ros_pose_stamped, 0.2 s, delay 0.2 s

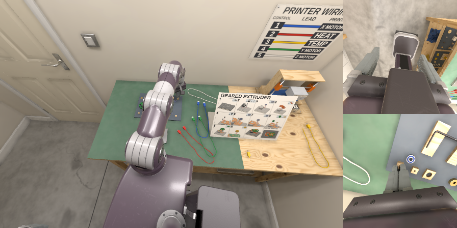R 25 -726 899, -1 -1 -100, 81 58 -2, 5. L 387 144 1072, 0 0 -100, 0 -100 0, 94. Base. Head -79 58. Camera -47 -71 1702, 10 -52 -85, -98 -18 0
right_pose: {position: {x: 0.0249, y: -0.7260, z: 0.8994}, orientation: {x: -0.458, y: -0.889, z: 0.007, w: 0.004}}
right_gripper: {position: 0.0055}
left_pose: {position: {x: 0.3870, y: 0.1443, z: 1.0724}, orientation: {x: -1.000, y: 0.000, z: 0.000, w: 0.001}}
left_gripper: {position: 0.0940}
base: {forward: 0.0000, left: 0.0000, turn_left: 0.000}
head: {pan: -1.386, tilt: 1.015}

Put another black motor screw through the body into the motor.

right_pose: {position: {x: 0.0522, y: -0.6663, z: 0.9515}, orientation: {x: -0.280, y: -0.960, z: 0.003, w: 0.004}}
right_gripper: {position: 0.0002}
left_pose: {position: {x: 0.3869, y: 0.1450, z: 1.0723}, orientation: {x: -1.000, y: 0.000, z: 0.001, w: 0.000}}
base: {forward: 0.0000, left: -0.0002, turn_left: 0.000}
